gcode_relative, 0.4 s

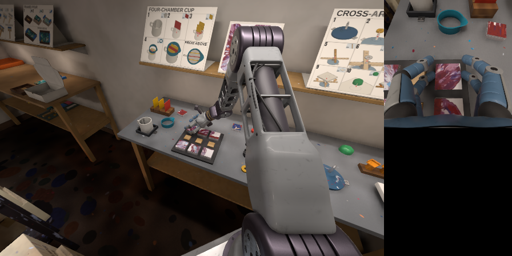R 943 -77 45, 50 52 -69, 73 -68 1, 54, tips 18 -35 147, 18 35 146, -18 35 146, -18 -35 146. Base. Head -20 40. Camera 275 161 625, 72 -26 -64, -35 -94 0

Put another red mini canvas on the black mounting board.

G91 G1 X-0.3 Y-0.2 Z-2.1 A0.0 B0.0 C0.0 S63.2
M100 (thumb) 0.0 -3.0 0.0
M100 (index) 0.0 3.0 -1.0
M100 (middle) 0.0 6.1 0.0
M100 (ring) 0.0 -6.6 0.1
